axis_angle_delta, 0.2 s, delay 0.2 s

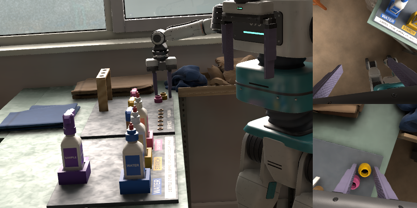R 4 -713 28, 0 0 -100, -87 49 0, 47. L 361 187 333, 0 0 -100, 0 -100 0, 128. Base. Camera 1236 1092 610, -53 -80 -27, -82 57 -6

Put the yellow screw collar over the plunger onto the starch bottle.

right position: 0.0 0.0 0.0; rotation: -0.71 -0.65 -0.28 0.1; gripper: 2.5
left position: 0.0 0.0 0.0
base: 0.0 0.0 0.0
